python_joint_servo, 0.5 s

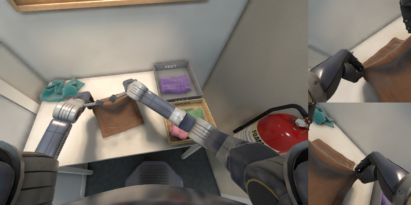R joints -12 38 -48 74 1 -62 38, 527 141 924, 15 7 -99, 90 41 16, 0, tips 16 34 124, 23 49 125, 3 49 125, -13 47 122, -28 49 109. L joints -78 -36 75 113 12 -60 33, 451 333 926, 16 4 -99, -95 -27 -16, 1, tips 15 -31 124, 20 -47 125, 4 -45 124, -13 -47 122, -28 -49 110. Torso joints 661. Base. Head 0 58. Camera 102 2 1508, 53 0 -85, 0 -100 0
right.servo_j([-0.206, 0.667, -0.839, 1.295, 0.014, -1.085, 0.668])
right.gripper.move(0.000)
right.move_thumb(0.016, 0.034, 0.124)
right.move_index(0.023, 0.049, 0.125)
right.move_middle(0.003, 0.049, 0.125)
right.move_ring(-0.013, 0.047, 0.122)
right.move_little(-0.028, 0.049, 0.109)
left.servo_j([-1.356, -0.635, 1.315, 1.974, 0.206, -1.044, 0.583])
left.gripper.move(0.001)
left.move_thumb(0.015, -0.031, 0.124)
left.move_index(0.020, -0.047, 0.125)
left.move_middle(0.004, -0.045, 0.124)
left.move_ring(-0.013, -0.047, 0.122)
left.move_little(-0.028, -0.049, 0.110)
torso.move(0.661)
base.move(0.000, 0.000, 0.000)
head.move(-0.001, 1.012)

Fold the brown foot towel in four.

right.servo_j([-0.160, 0.675, -0.824, 1.418, -0.005, -1.100, 0.626])
right.move_thumb(0.017, 0.053, 0.118)
right.move_index(0.020, 0.038, 0.121)
right.move_middle(0.004, 0.044, 0.123)
right.move_little(-0.028, 0.050, 0.109)
left.servo_j([-1.382, -0.619, 1.383, 2.090, 0.155, -1.103, 0.600])
left.gripper.move(0.000)
left.move_thumb(0.016, -0.047, 0.119)
left.move_index(0.020, -0.037, 0.120)
left.move_middle(0.004, -0.042, 0.122)
left.move_ring(-0.013, -0.048, 0.122)
